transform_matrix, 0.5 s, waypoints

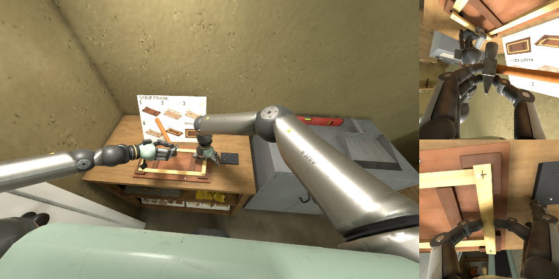R 536 67 44, -1 1 -100, 1 -100 -1, 16, tips 0 -19 128, 23 79 145, 0 15 130, -23 78 145. L 496 223 223, 57 -66 -49, 73 68 -8, 13, tips 0 13 144, 23 -18 145, 0 -18 145, -23 -31 147. Base. Head 5 52. Camera 131 10 765, 62 5 -79, 8 -100 0
right matrix: 1.000 0.012 -0.011 0.536 0.012 -1.000 0.007 0.067 -0.011 -0.007 -1.000 0.044; gripper: 0.016; thumb: 0.000 -0.019 0.128; index: 0.023 0.079 0.145; middle: 0.000 0.015 0.130; ring: -0.023 0.078 0.145
left matrix: -0.384 0.728 0.568 0.496 0.311 0.681 -0.662 0.223 -0.869 -0.078 -0.489 0.223; gripper: 0.013; thumb: 0.000 0.013 0.144; index: 0.023 -0.018 0.145; middle: 0.000 -0.018 0.145; ring: -0.023 -0.031 0.147
base: 0.000 0.000 0.000
head: 0.081 0.901

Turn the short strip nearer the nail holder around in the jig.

right matrix: 1.000 0.012 -0.002 0.534 0.012 -1.000 0.007 0.072 -0.002 -0.007 -1.000 0.039; gripper: 0.001; thumb: 0.000 -0.011 0.125; middle: 0.000 0.002 0.123
left matrix: -0.383 0.728 0.569 0.496 0.312 0.682 -0.662 0.223 -0.870 -0.075 -0.488 0.223; gripper: 0.000; thumb: 0.000 -0.006 0.134; index: 0.023 -0.005 0.141; middle: 0.000 -0.003 0.140
